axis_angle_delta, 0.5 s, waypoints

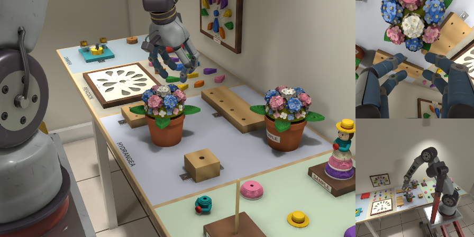R 684 350 166, 23 14 -96, -55 84 -1, 37, tips 18 -26 146, 18 26 146, -18 23 146, -18 -23 146. Base. Camera 304 -577 585, 33 81 -48, 92 -39 -4

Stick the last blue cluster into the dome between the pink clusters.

position: 0.1 0.0 0.6; gripper: 3.6; thumb: 0.0 0.1 0.0; index: 0.0 0.0 0.0; middle: 0.0 0.2 0.1; ring: 0.0 -0.2 0.1
base: 0.0 0.0 0.0
